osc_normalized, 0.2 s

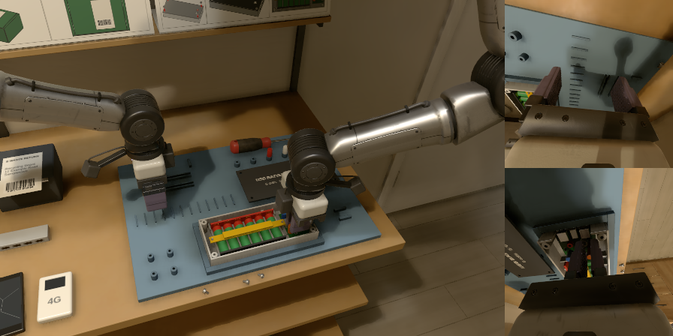R -52 -59 49, 0 0 -100, -100 -1 0, 10. L 89 198 79, 0 0 -100, 100 0 0, 82. Base. Camera -503 213 688, 67 -25 -69, -31 -95 4

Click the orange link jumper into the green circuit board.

[0.000, 0.000, 0.013, 0.000, 0.005, 0.000, 0.47, 0.000, 0.000, 0.000, 0.000, 0.000, 0.000, -0.75, 0.000, 0.000, 0.000]
